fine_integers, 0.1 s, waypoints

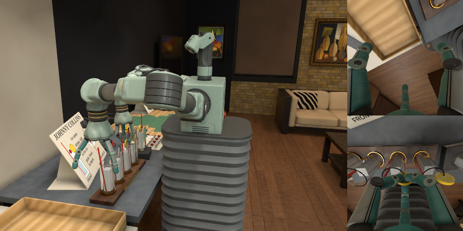R 410 -6 183, -8 0 -100, -52 -86 4, 10, tips 0 -13 145, 10 3 144, -14 8 147. L 320 439 272, 0 0 -100, 0 -100 0, 142, tips 0 82 147, 71 -41 147, -71 -41 147. Base. Camera -93 1225 670, 20 -94 -26, -98 -21 1
41008,-551,18328,30021,-8391,-1175,972,0,-1279,14512,981,251,14431,-1365,768,14721,31971,43938,27161,31396,2,-34,14210,0,8200,14657,7109,-4104,14653,-7107,-4105,14654,0,0,0

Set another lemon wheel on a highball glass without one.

41032,-512,20292,30110,-8347,-990,3581,0,-2979,14612,2581,1351,14631,-2765,1568,14621,31962,43901,27175,31405,2,-24,14210,0,8201,14656,7109,-4104,14653,-7108,-4105,14653,-21,-6,-4
